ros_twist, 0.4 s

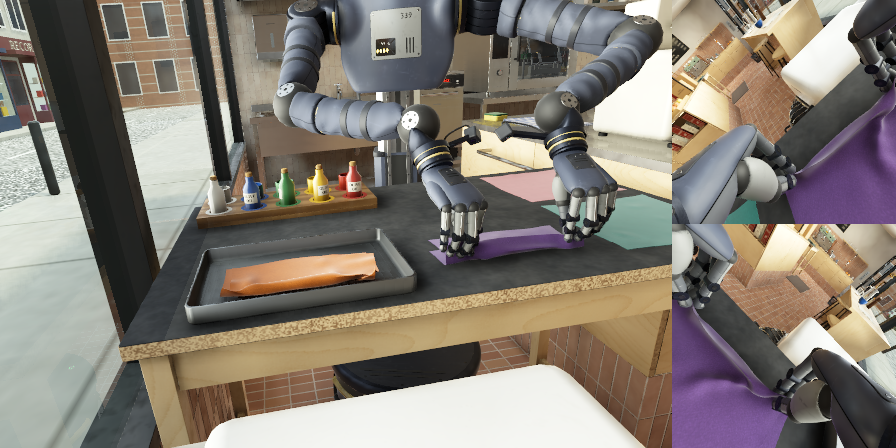R 605 110 28, 5 2 -100, 86 51 5, 0, tips 15 38 126, 22 52 126, 4 51 126, -13 47 122, -28 49 110. L 553 292 30, 6 2 -100, -99 -15 -6, 0, tips 15 -37 125, 22 -51 126, 4 -49 126, -12 -47 122, -27 -49 109. Base. Camera 1254 11 311, -93 -16 -34, -15 99 -7

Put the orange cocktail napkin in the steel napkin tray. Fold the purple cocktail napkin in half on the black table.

right_twist: {linear: {x: 0.022, y: 0.008, z: -0.015}, angular: {x: 0.00, y: 0.00, z: 0.00}}
right_gripper: {position: 0.000}
right_thumb: {thumb_x: 0.000, thumb_y: 0.000, thumb_z: 0.000}
right_index: {index_x: 0.000, index_y: 0.000, index_z: 0.000}
right_middle: {middle_x: 0.000, middle_y: 0.000, middle_z: 0.000}
right_ring: {ring_x: 0.000, ring_y: 0.000, ring_z: 0.000}
right_little: {little_x: 0.000, little_y: 0.000, little_z: 0.000}
left_twist: {linear: {x: 0.022, y: 0.007, z: -0.018}, angular: {x: 0.00, y: 0.00, z: 0.00}}
left_gripper: {position: 0.000}
left_thumb: {thumb_x: 0.000, thumb_y: 0.000, thumb_z: 0.000}
left_index: {index_x: 0.000, index_y: 0.000, index_z: 0.000}
left_middle: {middle_x: 0.000, middle_y: 0.000, middle_z: 0.000}
left_ring: {ring_x: 0.000, ring_y: 0.000, ring_z: 0.000}
left_little: {little_x: 0.000, little_y: 0.000, little_z: 0.000}
cmd_vel: {linear: {x: 0.000, y: 0.000}, angular: {z: 0.000}}
